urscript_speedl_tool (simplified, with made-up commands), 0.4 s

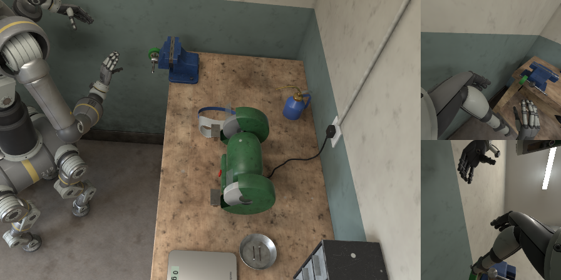R -273 1295 1373, 68 -14 71, -21 -98 0, 81, tips 12 -9 104, 18 86 105, 3 87 105, -10 88 103, -23 84 88. L -417 1169 1447, 63 59 -51, -50 -20 -84, 81, tips 13 10 103, 18 -89 104, 3 -89 105, -11 -90 102, -24 -88 86. Camera 1478, 8 80 60, 99 -10 0

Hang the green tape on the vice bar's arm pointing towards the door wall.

halt
